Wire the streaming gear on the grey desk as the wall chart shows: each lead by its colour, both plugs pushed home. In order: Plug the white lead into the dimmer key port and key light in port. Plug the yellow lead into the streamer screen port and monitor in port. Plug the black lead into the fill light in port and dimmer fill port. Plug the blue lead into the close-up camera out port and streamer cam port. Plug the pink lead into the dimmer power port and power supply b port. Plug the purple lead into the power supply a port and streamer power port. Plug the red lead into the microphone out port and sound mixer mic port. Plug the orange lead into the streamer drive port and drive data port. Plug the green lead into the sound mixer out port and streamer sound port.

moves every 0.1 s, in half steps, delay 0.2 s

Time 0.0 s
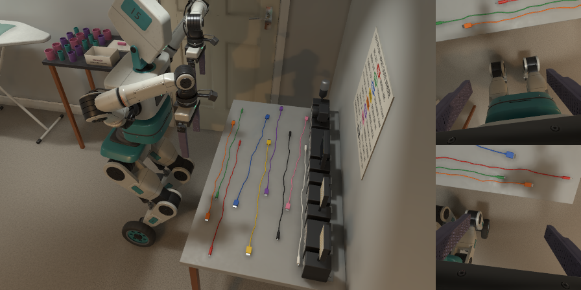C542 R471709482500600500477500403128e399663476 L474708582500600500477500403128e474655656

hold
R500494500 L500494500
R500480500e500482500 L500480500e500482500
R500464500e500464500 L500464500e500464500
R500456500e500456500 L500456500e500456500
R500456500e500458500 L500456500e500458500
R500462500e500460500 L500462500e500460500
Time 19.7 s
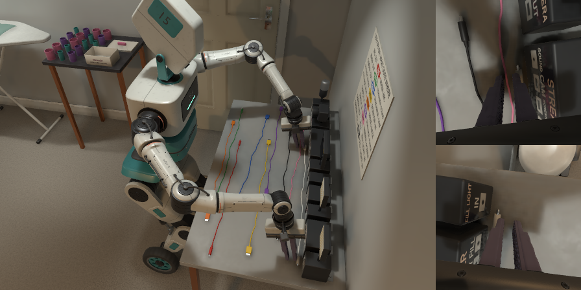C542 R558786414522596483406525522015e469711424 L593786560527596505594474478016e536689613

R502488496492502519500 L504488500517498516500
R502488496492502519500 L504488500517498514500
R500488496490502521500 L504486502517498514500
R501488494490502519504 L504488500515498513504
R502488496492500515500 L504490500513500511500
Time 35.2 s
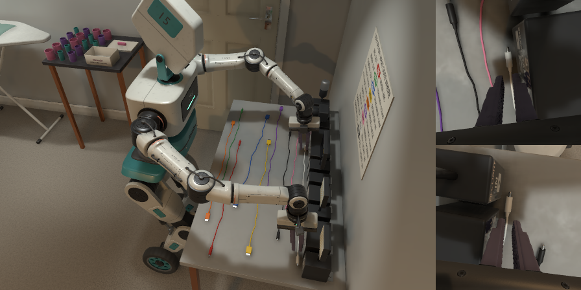C542 R564783421512599492404514523013e481711433 L595783551515599501596486477016e537695604

R498520500 L500520500
R498520500 L500520500
R500512498 L500512500
hold
R502510498500500500500
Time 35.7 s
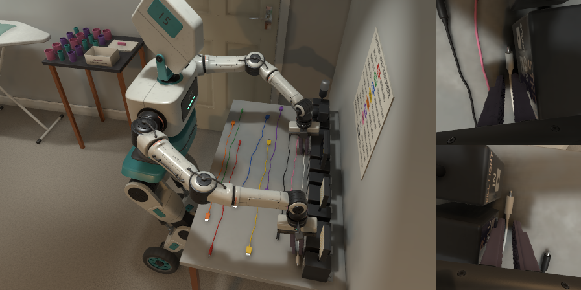C542 R565789421513599493404514523013e483714435 L595789550514599500596486477013e537699603

hold
hold
hold
R500506498 L500506500
R500502500 L498502500
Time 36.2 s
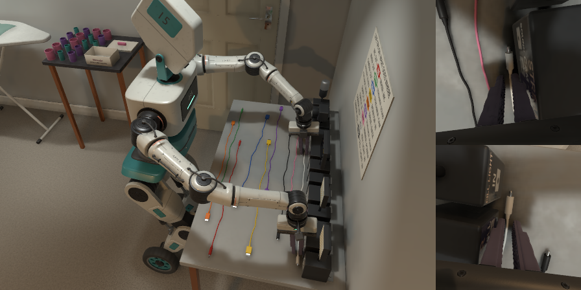C542 R565789421513599494404514523013e483714435 L595789550515599500596486477013e537699603

R490502501 L488500503
R480502504 L477500506
R471502505 L473502507
R473500505 L475500506
R486484503e481482484 L487484505
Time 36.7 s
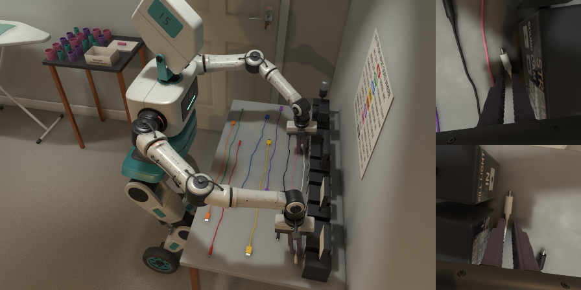C542 R562789422513599493404514523013e480714433 L592789551515599500596486477013e537698605

R498468496498500502503e502478498 L500468504502500500503
R501464486493500505500 L505466511510500503500
R496476480489498511505 L506476517518500506506
R494482475485498515500 L508482521520500506500
R494484475483498514503 L508484523520502504507
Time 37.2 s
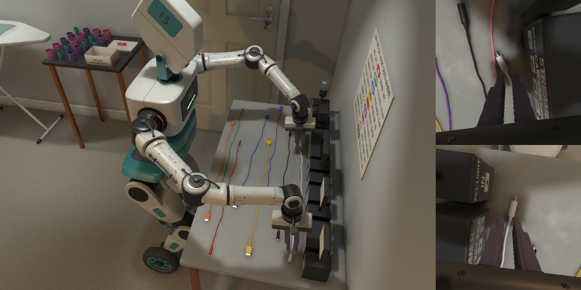C542 R559783420510599490403512522018e477710430 L590783553513599505596488476013e537694607

R494482475483498512500 L508484523520502504500
R492484475485498513500 L508484521520502504500
R494486477487498511500 L506488519520502504500
R496488482489500509500 L504492517516502504500
R497494490493500505500 L503494510
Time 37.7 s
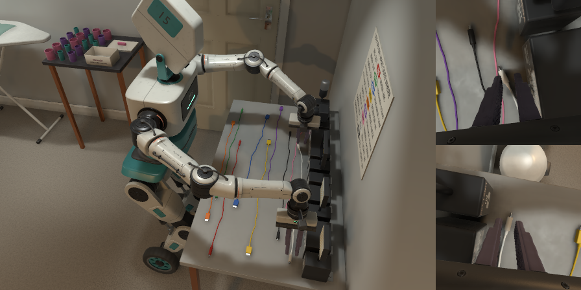C542 R558779414498597475402503519021e484707435 L593779559509597523596497473021e536694597

L502498504502500500503
hold
hold
hold
hold
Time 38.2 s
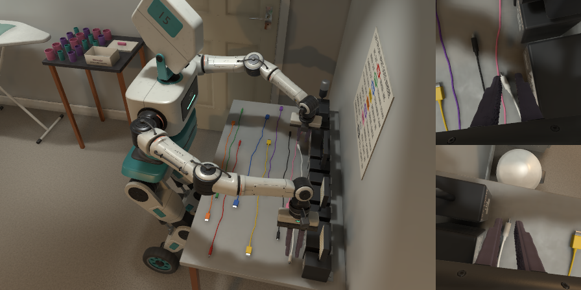C542 R557778412495596472402500519021e486706438 L593778561508596528596500473024e536694593

hold
L498506496500492500500
L497510492500482500497
L495512489500476500500
L495512491502476500500
L495514491502476500500
L495514489500476500500
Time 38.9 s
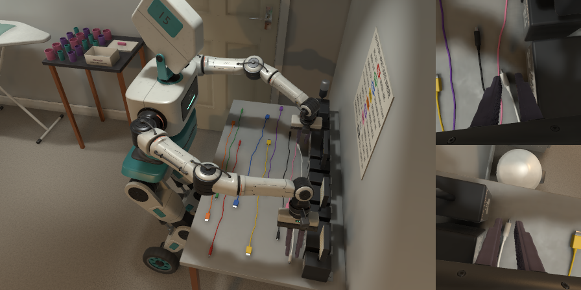C542 R557778412495596472402500519021e486706438 L593779560505596528599500484024e535697590

L497522492500480500497
L498530496500486498500
L498532498
L500530500
L502518498500500500500
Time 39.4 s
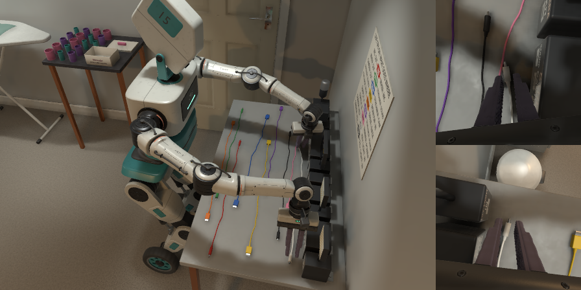C542 R557778412495596472402500519021e486706438 L591785558499596529600500504018e533705581

L500506498500500500512
hold
L498506500
hold
R500502502 L498506500500500500503
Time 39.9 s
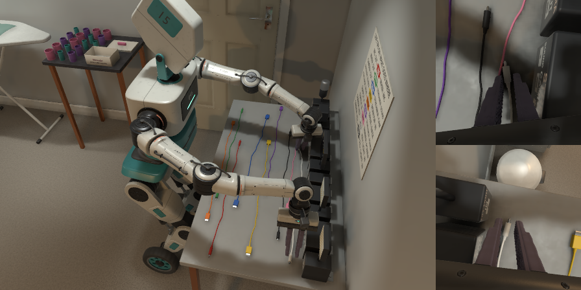C542 R557778412495596472402500519021e486706438 L591788558499595530600500505018e532708580

R501512508500508500500 L496506504
R503524512498518500500 L495508508
R503536514498518502500 L499508512
R503542512500514502500 L500504516
R501540506500508500500 L501508514
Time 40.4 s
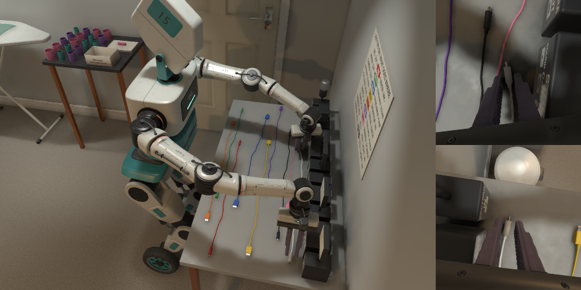C542 R557780413493596472403500525021e488708440 L591789558499596529600500505020e533706582

R502534502 L501510508
R500522498
R500508500500500500500
hold
R502506500500500500503
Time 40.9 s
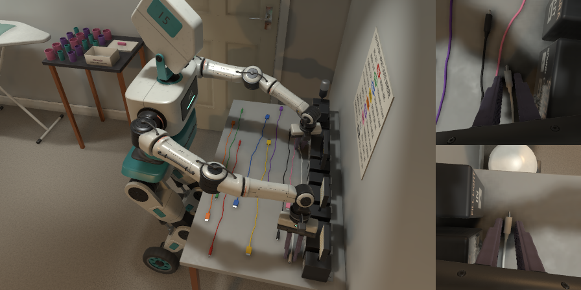C542 R557789415491595472405500532021e491712444 L591789560499596529600500505021e534706584

R502506500500500500503
hold
R500506500500500500477 L502510504502500500480
hold
R500504498 L501508506
hold
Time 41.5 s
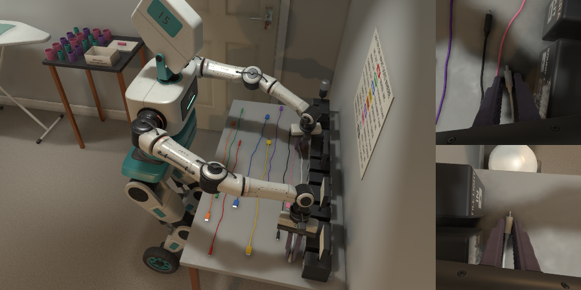C542 R557789415491595472405500532011e491712444 L591789560498596529600500505021e533706584

hold
hold
hold
R491482509500498500500 L492490499500502500500
R480458520500496500500 L484474494
R471440525500494500500 L481460490500502500500
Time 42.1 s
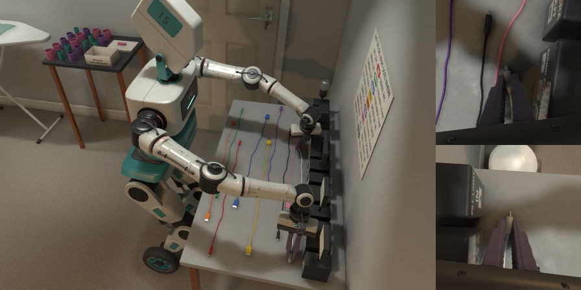C542 R557789415491596472405500532011e490712444 L591789560499596529600500505011e534706584

R469438525502490500500 L479458490500504500500
R469442525502480502500 L477460490500506500500
R466446523502472502500 L473458487500508502500e499456514
R466450519502466502500 L468456483500512502500
R468454515502464502500 L466456479500518502500
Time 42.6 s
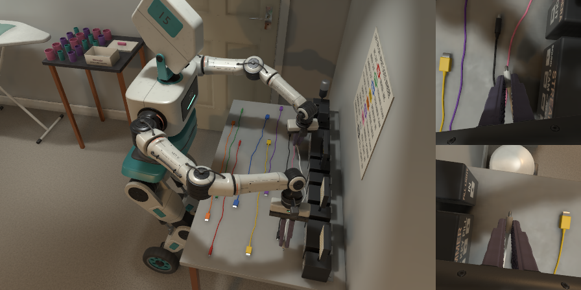C542 R551775421494595471402501522011e480704432 L585780558501595530600499501011e535696591

R468454515500466502500 L464460476500522502500
R470456515500466502500 L464462474500522500500
R468456515502464502500 L464462474500522500500
R468456515502464502500 L464464474500524502500
R470458515500466500500 L464464474500524502500
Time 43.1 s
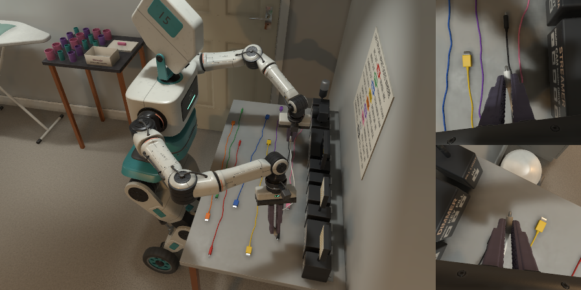C542 R542762426504595470401500489011e468699423 L576768552506595529599499484011e534684594

R470458515500466500500 L466462477500524502500
R470460515500466502500 L464462476500524502500
R474464516500466502500 L464462474500522500500
R485474513500464502500 L466464475500522500500
R491486509502466502500 L466466475500524502500
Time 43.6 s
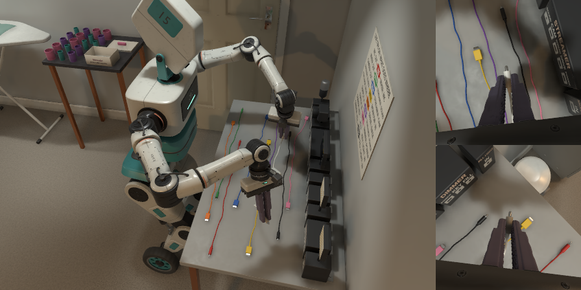C542 R533750430513595473410500456011e457695418 L566758545512596527592500461011e532676595

R503498506502466500500 L470470475500524502500
R514510505500466500500 L472474473500522500500
R524524502500468500500 L477482470502522500500
R532536499500468500500 L483490468502524500500
R540548498500466500500 L489496469500524500500
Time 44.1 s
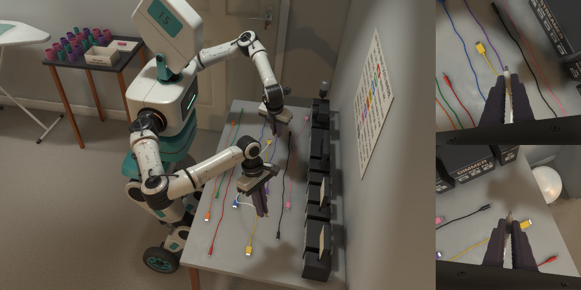C542 R532747433521596479430500429011e451696416 L557749538517596524581500442011e529670594

R547554496500466498500 L491502467498524500500e494496483
R553558497500468498500e523512508 L497510466500524502500
R553562495500468500500 L501516464500524500500
R553560495500468498500 L508524461498522500500
R551560495500472498500 L512530461498522500500
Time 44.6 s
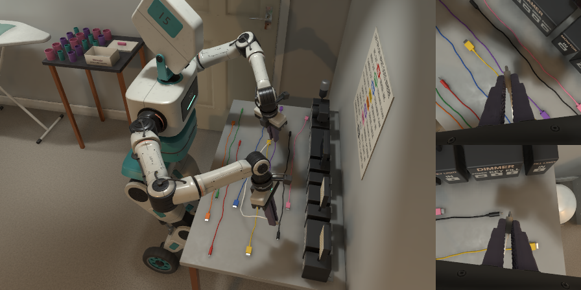C542 R544761432526596487455500411011e455700417 L554748529522596520566501425011e527670588

R547556494498480498500 L514534463500522500500
R541550494498488498500 L515534467500520500500
R531540495 L512528475500514500500
R522532496500498500500 L510520481498510498500
R512518497
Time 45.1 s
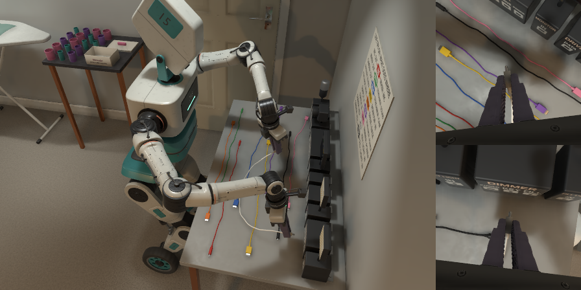C542 R557776431528596493476500403011e465705421 L557756519525596515549501413011e528676581

L500502498500502500500
R500498498 L500500500
hold
R502500500
R510498499
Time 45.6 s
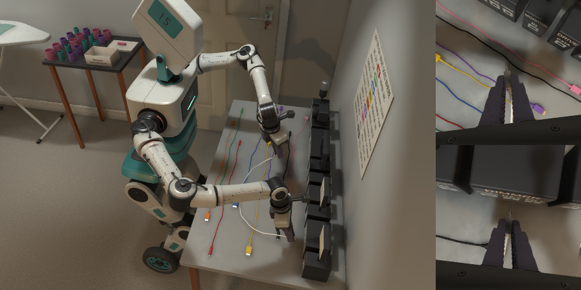C542 R560781430528596493477499403011e467707423 L558759516526596513545500410011e528678580

R520498500502502498500
R522498498
R520500496500500500500
R518500496
R514500497
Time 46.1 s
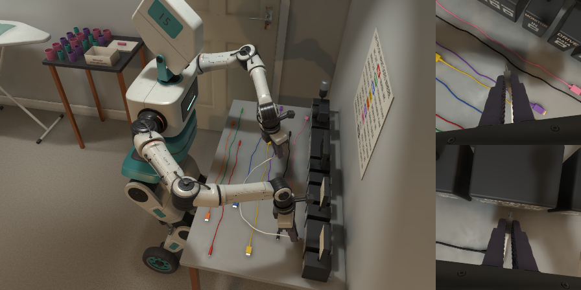C542 R564781430529596494477501403011e470708424 L559759516526596513545500411011e528679580

R517498496498500496500
R525496492
R529496491499500494500
R533496489497500492500
R527496491
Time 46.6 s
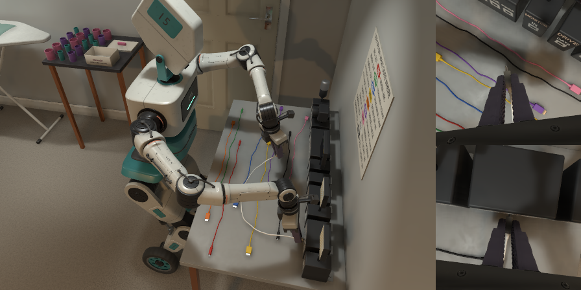C542 R567781429528596494477501403011e474708427 L558759516527596513545500410011e528678580

R525496490497502490500
R515496493497502492500
R504496496499500494500
R500496498
R498496500
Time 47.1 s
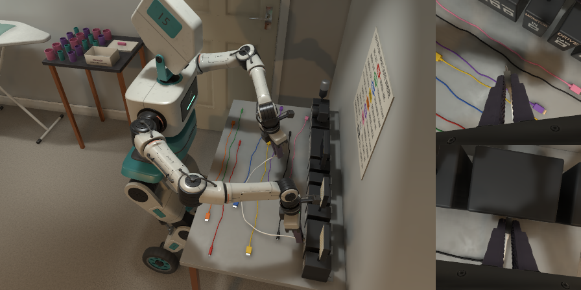C542 R568781429527596493477500403011e475708428 L558759516527596513545500411011e528679580

R498496500
R498496500500500500500
hold
hold
R498496500500500500510
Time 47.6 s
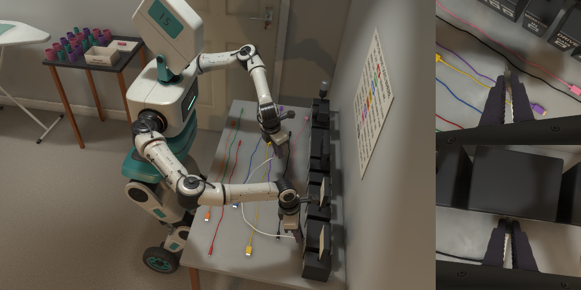C542 R568781429529595494477500403011e473708427 L559759516526596513545500411011e528679580

R496496500500500500507
hold
hold
R500498500
R496476500
